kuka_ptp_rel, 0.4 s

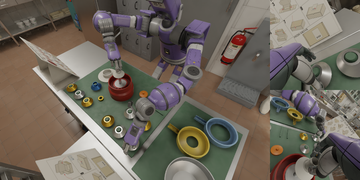R joints 137 40 -86 99 103 -63 1, 533 -39 1093, 5 3 -100, 50 86 5, 21, tips 15 28 124, 24 63 125, 6 65 125, -10 43 56. L joints 114 29 -83 48 63 -56 35, 751 255 905, 1 0 -100, -99 -17 -1, 88, tips 15 4 125, 23 -98 125, 6 -100 125, -10 -40 66. Torso joints 378. Base. Camera 892 434 1585, -46 -44 -77, -66 75 -4

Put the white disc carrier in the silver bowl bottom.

R: PTP_REL {A1 -2.00, A2 1.25, A3 -3.21, A4 2.87, A5 -2.80, A6 4.63, A7 0.76}
R: GRIP(5.9)
L: PTP_REL {A1 -0.97, A2 -0.27, A3 -0.02, A4 -0.53, A5 -0.43, A6 1.05, A7 0.16}
L: GRIP(81.5)
L: SET_thumb({thumb_x 0.1, thumb_y -4.1, thumb_z 2.1})
L: SET_index({index_x -0.2, index_y 5.2, index_z 1.0})
L: SET_middle({middle_x -0.1, middle_y 4.2, middle_z 0.0})
L: SET_ring({ring_x 0.0, ring_y -0.5, ring_z -2.4})
